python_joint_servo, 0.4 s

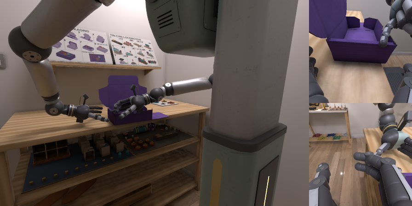R joints 25 30 -64 100 -28 4 115, 404 139 888, 9 95 -29, 99 -7 7, 57, tips 0 -78 144, 23 -4 138, 0 -4 137, -23 80 145. L joints 55 38 -92 51 -41 66 104, 533 160 839, -9 -95 -29, -100 10 0, 126, tips 0 95 132, 23 -94 134, 0 -94 134, -23 -94 134. Torso joints 799. Base. Camera -278 398 1059, 80 -57 -18, -58 -82 1
right.servo_j([0.430, 0.521, -1.116, 1.739, -0.485, 0.064, 2.000])
right.gripper.move(0.057)
right.move_thumb(0.000, -0.078, 0.144)
right.move_index(0.023, -0.004, 0.138)
right.move_middle(0.000, -0.004, 0.137)
right.move_ring(-0.023, 0.080, 0.145)
left.servo_j([0.966, 0.664, -1.603, 0.889, -0.718, 1.156, 1.816])
left.gripper.move(0.126)
left.move_thumb(0.000, 0.095, 0.132)
left.move_index(0.023, -0.094, 0.134)
left.move_middle(0.000, -0.094, 0.134)
left.move_ring(-0.023, -0.094, 0.134)
torso.move(0.799)
base.move(0.000, 0.000, 0.000)

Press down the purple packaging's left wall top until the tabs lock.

right.servo_j([0.419, 0.522, -1.110, 1.715, -0.503, 0.066, 2.057])
right.gripper.move(0.056)
right.move_index(0.023, -0.005, 0.137)
right.move_middle(0.000, -0.004, 0.138)
right.move_ring(-0.023, 0.077, 0.146)
left.servo_j([0.955, 0.655, -1.573, 0.910, -0.722, 1.119, 1.827])
left.move_thumb(0.000, 0.086, 0.139)
left.move_index(0.023, -0.085, 0.140)
left.move_middle(0.000, -0.086, 0.139)
left.move_ring(-0.023, -0.086, 0.139)
torso.move(0.798)
base.move(0.000, 0.000, 0.001)
